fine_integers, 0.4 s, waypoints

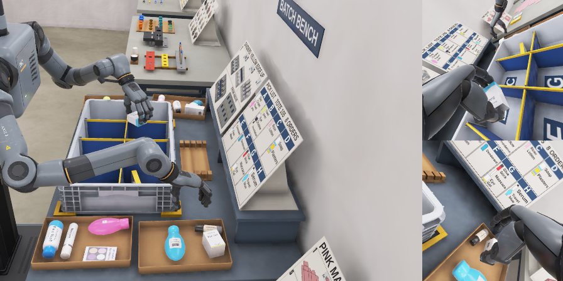R 673 -389 130, 14 -8 -99, 95 29 11, 63, tips 16 7 124, 27 86 125, 6 86 125, -16 87 121. L 485 75 168, 8 -10 -99, -68 73 -13, 59, tips 16 -10 124, 27 -85 125, 6 -86 125, -16 -84 121. Base. Camera 560 -1372 972, 14 84 -52, 99 -10 9
67323,-38896,13049,17869,23871,294,6271,1645,672,12358,2711,8588,12511,560,8599,12484,-1614,8662,12126,48489,7513,16840,-11316,28802,-1901,5866,1641,-1023,12380,2705,-8521,12492,560,-8557,12463,-1587,-8354,12070,0,0,0

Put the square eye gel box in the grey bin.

73070,-45159,10200,17468,23371,491,6297,1657,631,12348,2725,8552,12472,560,8616,12487,-1634,8677,12127,51667,-6527,17179,-10557,29074,-2013,4367,1897,-3788,11973,2604,-7004,12386,560,-7603,12352,-1589,-7986,12044,1,1,-1
